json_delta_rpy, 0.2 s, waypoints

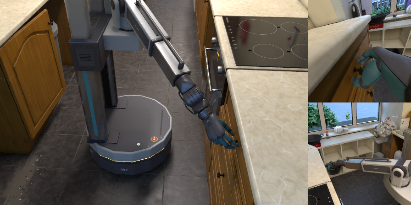R 542 -657 66, 77 -1 -64, -1 -100 -1, 51, tips 15 15 122, 24 81 123, 6 80 123, -8 31 78, -18 32 70. Camera 287 -1462 893, -6 77 -63, 100 7 0

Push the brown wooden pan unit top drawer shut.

{"arm": {"position": {"x": 2.3, "y": -0.6, "z": -0.1}, "rotation": {"roll": 0.0, "pitch": 0.0, "yaw": 0.2}, "thumb": {"thumb_x": -0.1, "thumb_y": 1.3, "thumb_z": -0.1}, "index": {"index_x": 1.1, "index_y": 2.0, "index_z": 0.0}, "middle": {"middle_x": 0.0, "middle_y": 0.1, "middle_z": 0.5}, "ring": {"ring_x": 0.0, "ring_y": -0.5, "ring_z": -1.1}, "little": {"little_x": 0.5, "little_y": -0.3, "little_z": -0.2}}}
